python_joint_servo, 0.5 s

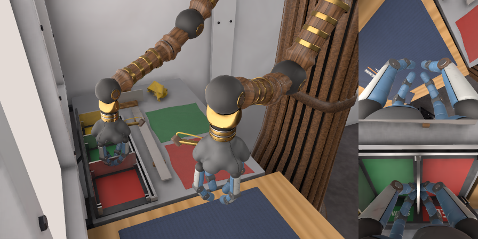R joints -6 41 -22 38 12 -74 -17, 805 -69 63, 8 -1 -100, 79 60 6, 8, tips 0 -14 178, 13 2 178, 2 14 178, -12 -2 178. L joints -19 22 41 95 -15 -111 65, 644 365 209, 0 0 -100, 0 -100 0, 28, tips 0 24 179, 23 0 179, 0 -23 178, -23 0 178. Torso joints 606. Base. Camera 992 818 794, -39 -74 -54, -88 48 -2
right.servo_j([-0.108, 0.723, -0.381, 0.668, 0.215, -1.287, -0.294])
right.gripper.move(0.008)
right.move_thumb(0.000, -0.014, 0.178)
right.move_index(0.013, 0.002, 0.178)
right.move_middle(0.002, 0.014, 0.178)
right.move_ring(-0.012, -0.002, 0.178)
left.servo_j([-0.331, 0.383, 0.713, 1.664, -0.266, -1.944, 1.126])
left.gripper.move(0.028)
left.move_thumb(0.000, 0.024, 0.179)
left.move_index(0.023, 0.000, 0.179)
left.move_middle(0.000, -0.023, 0.178)
left.move_ring(-0.023, 0.000, 0.178)
torso.move(0.606)
base.move(0.000, 0.000, 0.000)

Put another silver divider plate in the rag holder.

right.servo_j([-0.108, 0.724, -0.380, 0.666, 0.216, -1.288, -0.295])
right.gripper.move(0.028)
right.move_thumb(0.000, -0.025, 0.178)
right.move_index(0.025, 0.000, 0.179)
right.move_middle(0.000, 0.025, 0.178)
right.move_ring(-0.025, 0.000, 0.179)
left.move_thumb(0.000, 0.025, 0.178)
left.move_middle(0.000, -0.023, 0.179)
left.move_ring(-0.023, 0.000, 0.179)
